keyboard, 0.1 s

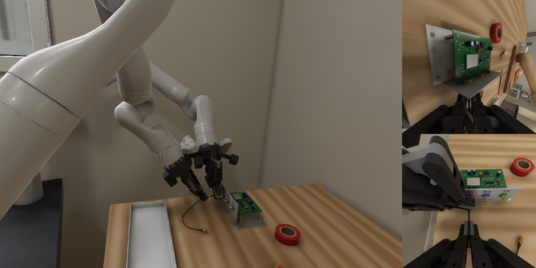R 19 373 659, 57 81 14, 25 0 -97, 1. L 68 374 684, 20 68 -71, 18 -73 -65, 7. Camera 425, 1 28 96, 100 -5 0

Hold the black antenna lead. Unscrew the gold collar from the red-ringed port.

R> x1 L> k1 l1 z15
